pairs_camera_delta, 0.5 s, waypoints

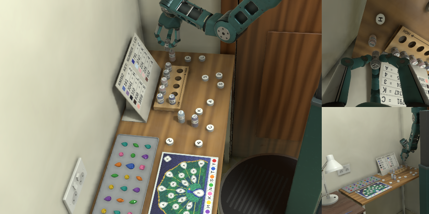R 26 -269 1800, -12 70 71, -26 67 -70, 21, tips 0 -19 152, 17 10 152, -15 9 152. Base. Camera 1258, -9 -67 -74

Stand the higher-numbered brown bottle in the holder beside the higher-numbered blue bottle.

position x=+36 y=+71 z=-69 rotation rx=+0.1 ry=+0.5 rz=+0.1 grip=-14 thumb thumb_x=+0 thumb_y=+10 thumb_z=-4 index index_x=-13 index_y=-9 index_z=-7 middle middle_x=+12 middle_y=-6 middle_z=-6 | base forward=+0 left=+0 turn_left=+0.0
